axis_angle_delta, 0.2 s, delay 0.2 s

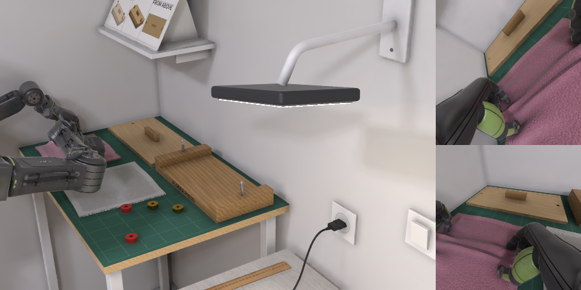R 547 215 16, 9 57 -82, 98 -18 -2, 22, tips 15 20 124, 15 72 125, 6 43 74, -10 40 66, -22 40 59. L 576 394 16, 2 17 -98, -99 17 1, 22, tips 15 -20 125, 15 -71 125, 7 -43 74, -9 -40 66, -21 -39 60. Base. Camera -266 -1356 805, 60 69 -40, 75 -67 -3

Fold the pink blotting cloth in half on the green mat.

right position: 0.1 0.0 -0.2; gripper: 0.0; thumb: 0.2 2.5 -0.6; index: 0.3 -2.3 -0.6; middle: 0.0 0.0 -0.4; ring: 0.0 0.0 -0.4; little: 0.1 0.0 -0.3
left position: 0.1 0.0 -0.3; rotation: 0.02 1.00 0.04 0.2; gripper: 0.0; thumb: 0.2 -2.4 -0.6; index: 0.3 2.1 -0.5; middle: 0.0 0.0 -0.4; ring: 0.0 0.0 -0.4; little: 0.1 -0.1 -0.4
base: 0.0 0.0 0.0
